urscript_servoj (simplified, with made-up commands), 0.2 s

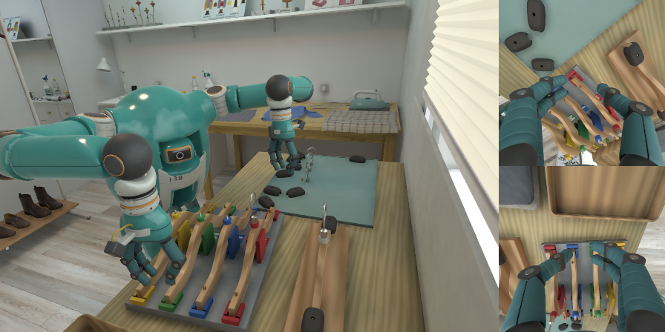R joints 105 74 -74 79 -80 93 0, 570 -345 174, 0 1 -100, -88 -47 0, 27, tips 0 -22 146, 12 21 147, -12 22 147. L joints 102 62 -59 110 -85 97 54, 476 142 189, 9 -3 -100, 95 -30 9, 44, tips 0 31 146, 12 -30 146, -12 -30 147. Torso joints 425. Base. Camera 1004 -512 563, -66 63 -40, 71 70 -7
right: servoj([1.8297, 1.2986, -1.2947, 1.3736, -1.3986, 1.6263, 0.0037])
right: rq_move(201)
right: set_thumb([0.000, -0.022, 0.146])
right: set_index([0.012, 0.021, 0.147])
right: set_middle([-0.012, 0.022, 0.147])
left: servoj([1.7834, 1.0856, -1.0315, 1.9186, -1.4889, 1.6996, 0.9422])
left: rq_move(165)
left: set_thumb([0.000, 0.031, 0.146])
left: set_index([0.012, -0.030, 0.146])
left: set_middle([-0.012, -0.030, 0.147])
set_torso([0.425])
set_base([0.000, 0.000, 0.0000])

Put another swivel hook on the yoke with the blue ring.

left: servoj([1.7066, 1.2279, -1.0099, 2.0104, -1.4736, 1.6789, 0.9969])
left: rq_move(166)
left: set_thumb([0.000, 0.031, 0.145])
left: set_index([0.012, -0.029, 0.146])
left: set_middle([-0.012, -0.030, 0.146])
set_base([0.000, 0.000, 0.0001])
